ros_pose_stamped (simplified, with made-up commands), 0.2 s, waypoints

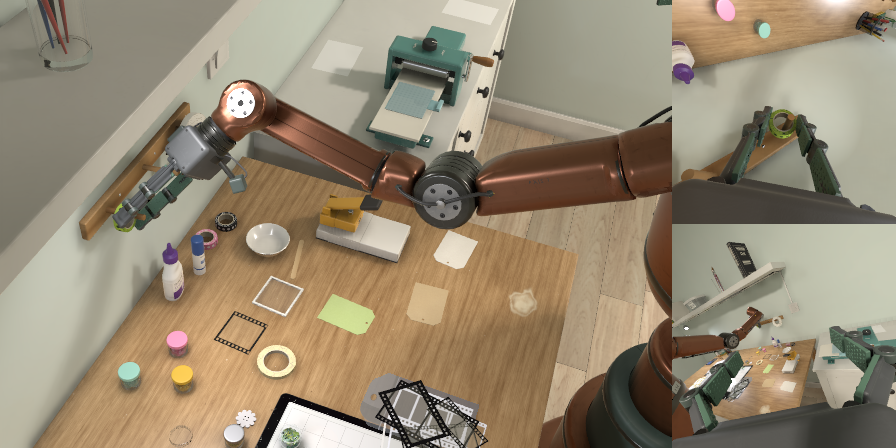R 466 -115 483, 34 94 -7, 93 -35 -13, 138. L 480 955 302, -2 77 -64, -43 57 70, 43. Camera -513 1108 1260, 63 -34 -70, -42 -91 6
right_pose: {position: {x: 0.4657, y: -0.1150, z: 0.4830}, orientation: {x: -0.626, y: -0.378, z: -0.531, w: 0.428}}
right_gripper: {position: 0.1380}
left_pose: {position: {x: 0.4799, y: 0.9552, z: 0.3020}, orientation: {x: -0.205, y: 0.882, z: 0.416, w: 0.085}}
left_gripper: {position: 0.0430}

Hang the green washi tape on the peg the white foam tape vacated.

right_pose: {position: {x: 0.4655, y: -0.1150, z: 0.4832}, orientation: {x: -0.626, y: -0.378, z: -0.531, w: 0.428}}
left_pose: {position: {x: 0.4816, y: 0.9561, z: 0.3000}, orientation: {x: -0.204, y: 0.882, z: 0.416, w: 0.087}}
left_gripper: {position: 0.0394}
